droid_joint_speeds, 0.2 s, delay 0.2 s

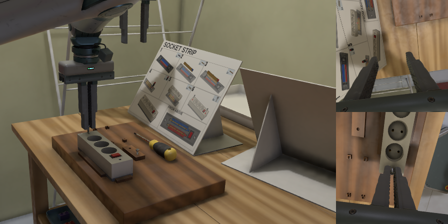R joints 112 21 -110 113 -75 71 -12, 515 -42 108, 0 0 -100, -99 -14 0, 8. L joints 113 21 -97 63 108 -101 -41, 720 163 293, 0 0 -100, -99 -12 0, 56. Torso joints 607. Base. Camera 276 -952 463, 44 84 -32, 89 -45 5

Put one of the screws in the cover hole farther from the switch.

[-0.03, -0.01, -0.02, 0.01, -0.05, -0.03, 0.03, 1.00, 0.00, 0.00, 0.00, 0.00, 0.00, 0.00, 0.00, 0.56, 0.000, 0.000, 0.000, 0.00]
